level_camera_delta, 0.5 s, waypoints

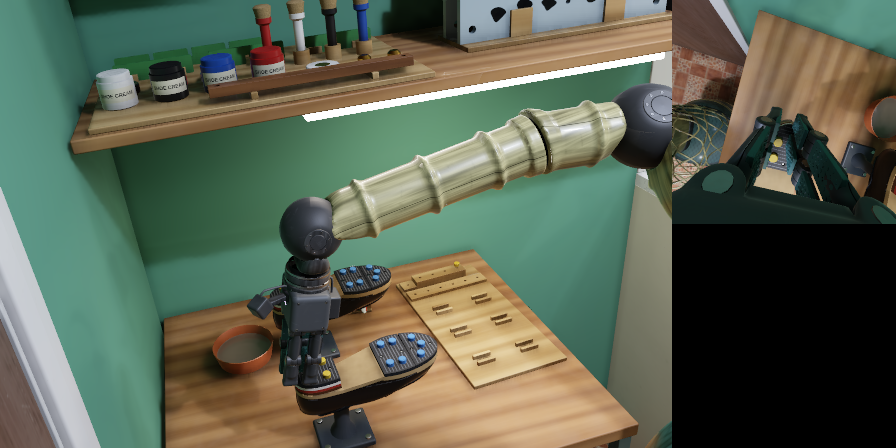R -117 616 723, -20 98 -6, -25 0 97, 18. Base. Camera 792, -5 46 88, 100 10 0

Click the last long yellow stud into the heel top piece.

R625488622 B500500500
